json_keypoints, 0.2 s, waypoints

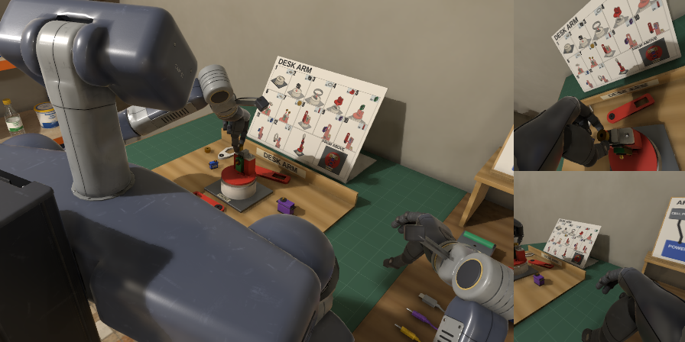R 382 -329 150, 29 53 -80, 94 -3 33, 68, tips 15 5 124, 24 89 125, 6 88 125, -10 40 66, -22 39 59. L 586 116 146, 0 1 -100, -99 -13 0, 6, tips 14 -32 124, 16 -63 125, 6 -44 73, -10 -40 64, -22 -39 58. Base. Camera -221 -310 657, 76 35 -55, 43 -90 3
{"right": {"points": [347.2, -392.8, 245.8, 340.7, -327.9, 135.9, 423.8, -330.5, 164.7], "thumb": [15.2, 5.3, 124.0], "index": [24.2, 88.5, 125.5], "middle": [6.3, 88.0, 125.2], "ring": [-9.9, 40.2, 66.0], "little": [-21.6, 39.3, 59.2]}, "left": {"points": [587.0, 115.0, 265.6, 573.4, 114.0, 145.7, 599.5, 117.3, 145.5], "thumb": [14.5, -31.8, 123.9], "index": [15.7, -62.6, 124.7], "middle": [6.0, -43.7, 72.5], "ring": [-10.1, -40.3, 64.5], "little": [-21.6, -39.4, 58.3]}, "base": [0.0, 0.0, 0.000]}

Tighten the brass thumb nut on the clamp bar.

{"right": {"points": [347.2, -392.9, 245.5, 340.5, -327.9, 135.6, 423.9, -330.5, 164.5], "thumb": [14.5, 4.7, 124.0], "index": [24.2, 88.7, 125.5], "middle": [6.3, 87.9, 125.2], "ring": [-9.9, 40.3, 66.0], "little": [-21.2, 39.1, 58.6]}, "left": {"points": [588.3, 114.3, 265.7, 577.0, 114.7, 145.9, 597.0, 115.8, 145.7], "thumb": [17.0, -47.8, 118.9], "index": [17.5, -48.1, 119.9], "middle": [5.9, -43.6, 69.7], "ring": [-10.3, -40.3, 61.7], "little": [-21.4, -40.3, 56.2]}, "base": [0.2, 0.1, 0.001]}
